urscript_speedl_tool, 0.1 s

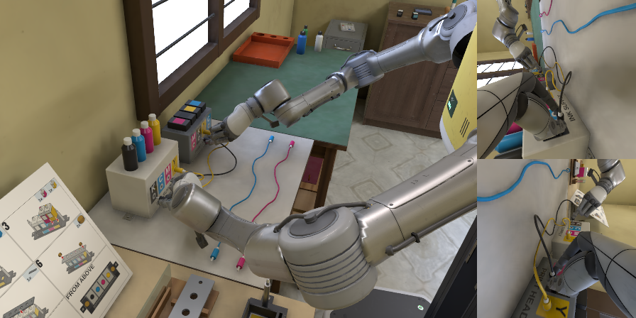R -57 667 1034, -78 57 26, -32 0 -95, 1, tips 16 38 135, 17 63 136, 7 48 68, -11 47 60. L -149 668 758, -72 57 40, -49 0 -87, 3, tips 16 -35 134, 18 -60 135, 7 -49 68, -11 -46 60. Base. Camera 727, 2 58 81, 100 -4 0

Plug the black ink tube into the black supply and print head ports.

speedl(in_tool([-0.005, 0.002, 0.003, -0.09, 0.05, -0.11]), a=5) # right
rq_move(255) # right
set_thumb([0.000, 0.000, 0.000]) # right
set_index([0.000, 0.000, 0.000]) # right
set_middle([0.000, 0.000, 0.000]) # right
set_ring([0.000, 0.000, 0.000]) # right
speedl(in_tool([-0.007, -0.012, 0.006, -0.09, -0.17, -0.10]), a=5) # left
rq_move(255) # left
set_thumb([0.000, 0.000, 0.000]) # left
set_index([0.000, 0.000, 0.000]) # left
set_middle([0.000, 0.000, 0.000]) # left
set_ring([0.000, 0.000, 0.000]) # left
set_base([0.000, 0.000, 0.00])
